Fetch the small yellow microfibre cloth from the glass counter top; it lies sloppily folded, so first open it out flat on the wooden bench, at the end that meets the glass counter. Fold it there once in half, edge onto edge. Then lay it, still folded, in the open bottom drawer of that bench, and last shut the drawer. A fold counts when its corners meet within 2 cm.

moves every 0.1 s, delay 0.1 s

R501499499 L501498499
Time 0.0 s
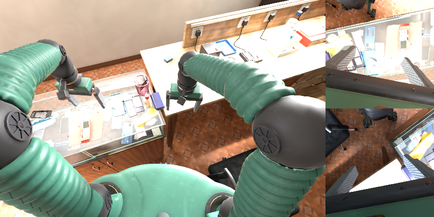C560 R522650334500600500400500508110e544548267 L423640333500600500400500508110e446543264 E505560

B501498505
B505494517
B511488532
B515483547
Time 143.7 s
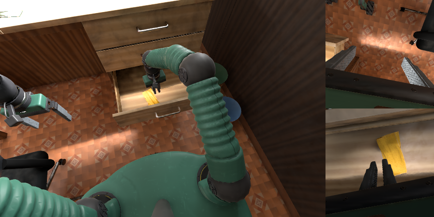C563 R495688373503600502406504465014e528576316 L394638304500600500403500475110e439543245 E486563

R508494501
R503497500499501501500
hold
R501499499500500500500
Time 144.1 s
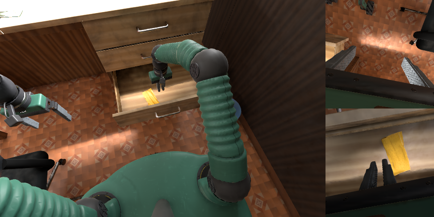C563 R498686374500600500406500466014e530576316 L394638304500600500403500475110e439543245 E486563

hold
hold
R502496493501500500497
R505492486503501501495
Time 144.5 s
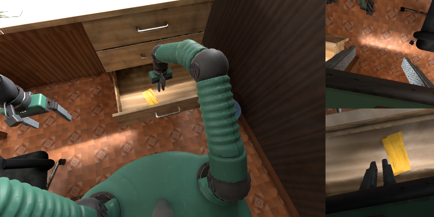C563 R498686373500600500406500466014e531575315 L394638304500600500403500475110e439543245 E486563

R510484474506502502500
R513479464508503503500
R516476457509503503500
R517477456508503503492
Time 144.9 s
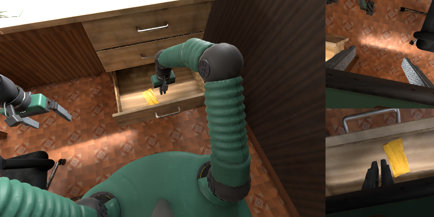C563 R501681364498600508405500469008e534563306 L394638304500600500403500475110e439543245 E486563

R516485457507503502500
R514496461505503501500
R510511470503502501500
R506523480
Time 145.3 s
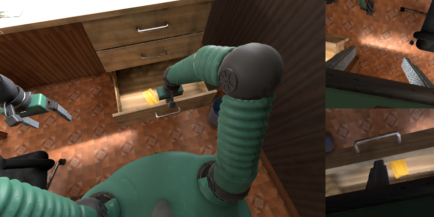C563 R508676345495598520404500473000e536549288 L394638304500600500403500475110e439543246 E486563

R503530491
R501529499
R499520505
R498511507
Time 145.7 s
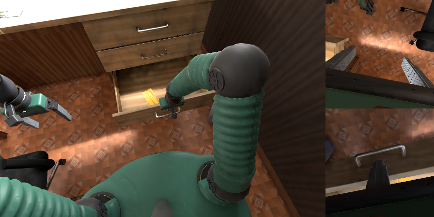C563 R509686342495598520404500474000e532553293 L394638304500600500403500475110e439543245 E486563

R498505507
R498501507
R499499508
R498499509
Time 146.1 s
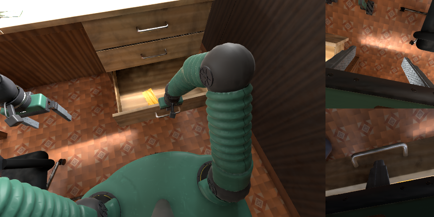C563 R508690345495598520404500474000e531556297 L394639304500600500403500475110e439543245 E486563

R498499511
R498499511
R497499512
R497499514
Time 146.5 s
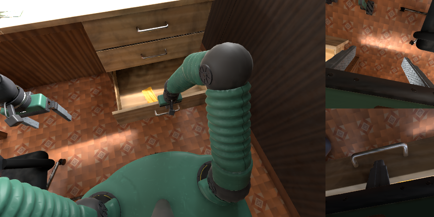C563 R507690349495598520404500474000e531557299 L394638304500600500403500475110e439543246 E486563

R496499518
R495499520
R494499523
R493499526
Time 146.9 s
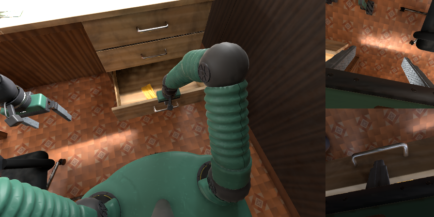C563 R505690355495598520404500474000e531560302 L394638304500600500403500475110e439543246 E486563

R492499531503500501500
R491499535505500501500e501514514
R490499539507500502500e499514514
R489498542509500503500e495514512
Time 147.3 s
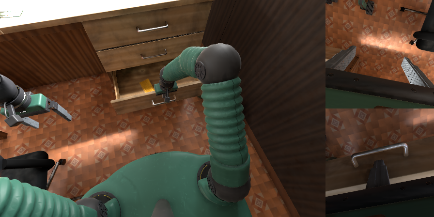C563 R502691369494597523404501474000e531566309 L394638304500600500403500475110e439542245 E486563

R488498543511500503500
R488498543511500503500
R488498543511500504500
R488497543511500504500
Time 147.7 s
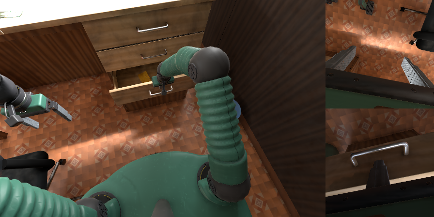C563 R497691387490593537404500474000e527573313 L394639304500600500403500475110e439543245 E486563

R489497543512500503500
R489497543511500503500
R490497539510500503500
R491497534508500502500
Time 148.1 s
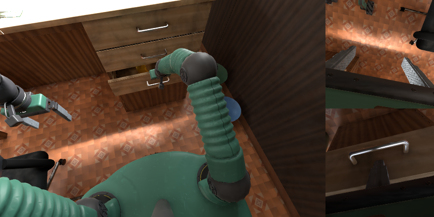C563 R492691403487586549404500474000e524579316 L394639304500600500403500475110e439543245 E486563

R493497527505500501500
R494498521
R496498516
R497498512
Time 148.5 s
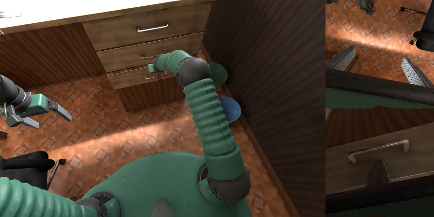C563 R489691416485582555404500474000e523588321 L394639304500600500403500475110e439543245 E486563

R498498509
R498498507
R498498509
R498498510
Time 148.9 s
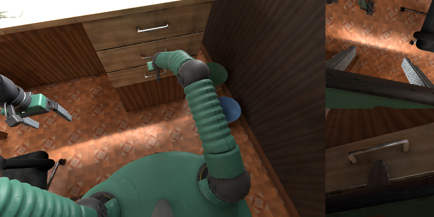C563 R488691418486583554403500474000e524591322 L394639304500600500403500475110e439543246 E486563

hold
R498499510503500501500
hold
hold
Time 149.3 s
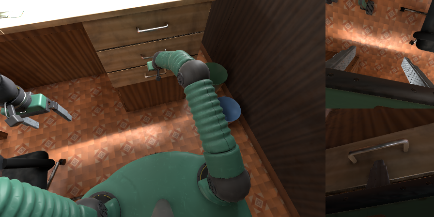C563 R488691418486583553403500474000e524591323 L394639304500600500403500475110e439543246 E486563

R499497505
R500495499
R504490488
R507485475501500501514
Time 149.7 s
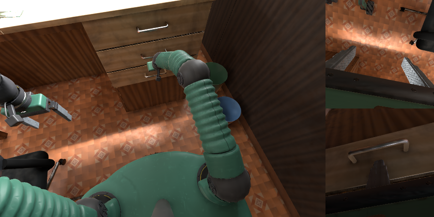C563 R488690417485582555404500474000e523587320 L394639304500600500403500475110e439543245 E486563

R510484464499500500508
R511482461497500499515
R511479460493500498500
R512475459490500497538
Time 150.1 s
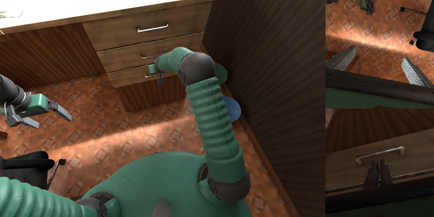C563 R492683403485583553404500474014e525572312 L394639304500600500403500475110e439543245 E486563

R512471458487500496500
R512470458485500496528
R511471460484500496500
R510473463485499496511
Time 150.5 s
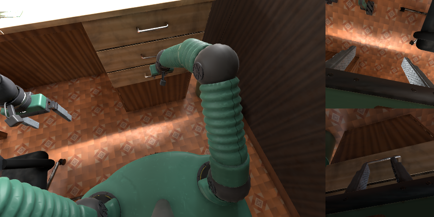C563 R496673389489591541403500474059e531563306 L394639304500600500403500475110e439543245 E486563

R508480472489499497500
R505487482493500498500
R503493490
hold
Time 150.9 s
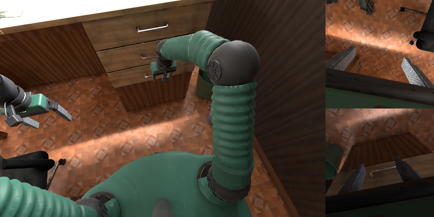C563 R499664378493596527404500474070e535557300 L394639304500600500403500475110e439543245 E486563

R501499498498500500500
hold
hold
hold
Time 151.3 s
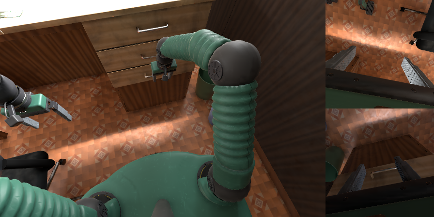C563 R499664377493597525404500474070e536558301 L394639304500600500403500475110e439543245 E486563

hold
hold
hold
hold
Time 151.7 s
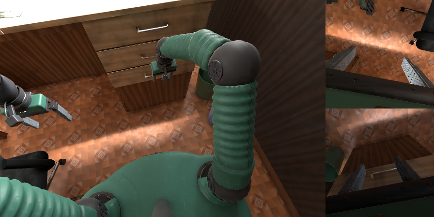C563 R499664377493597525404500474070e536558301 L394639304500600500403500475110e439543245 E486563

hold
hold
hold
hold
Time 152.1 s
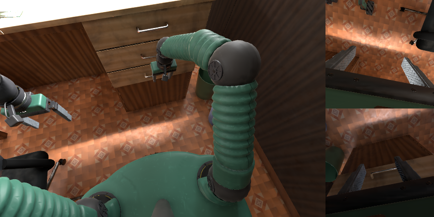C563 R499664377493597525404500474070e536558301 L394639304500600500403500475110e439543245 E486563

done
